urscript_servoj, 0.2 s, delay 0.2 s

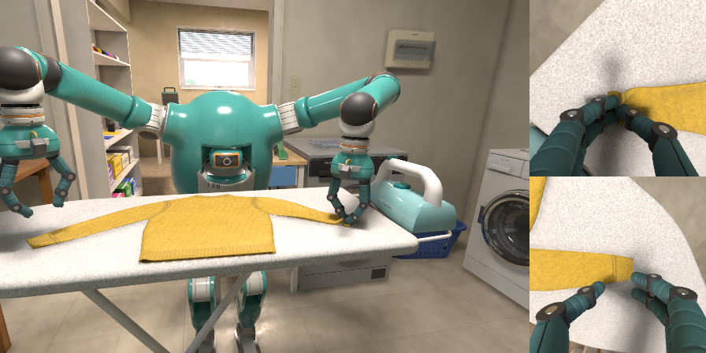R joints -30 133 59 82 -62 85 -106, 520 -382 956, -1 1 -100, 61 -79 -1, 33, tips 0 -26 146, 12 25 147, -12 25 147. L joints 133 72 -102 95 -70 78 -86, 550 230 899, 1 -1 -100, -68 -74 0, 0, tips 0 7 147, 12 -7 148, -12 -7 148. Torso joints 368. Camera 1115 -94 1165, -94 22 -28, 22 98 2
servoj([-0.5229, 2.3201, 1.0256, 1.4355, -1.0748, 1.4919, -1.8535]) # right
rq_move(187) # right
set_thumb([0.000, -0.026, 0.146]) # right
set_index([0.012, 0.025, 0.147]) # right
set_middle([-0.012, 0.025, 0.147]) # right
servoj([2.3148, 1.2530, -1.7787, 1.6624, -1.2274, 1.3650, -1.4976]) # left
rq_move(255) # left
set_thumb([0.000, 0.007, 0.147]) # left
set_index([0.012, -0.007, 0.148]) # left
set_middle([-0.012, -0.007, 0.148]) # left
set_torso([0.368])

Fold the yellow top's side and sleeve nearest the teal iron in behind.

servoj([2.3243, 1.2456, -1.7728, 1.6643, -1.2185, 1.3778, -1.4822]) # left
set_thumb([0.000, -0.023, 0.127]) # left
set_index([0.012, 0.018, 0.134]) # left
set_middle([-0.012, 0.016, 0.134]) # left
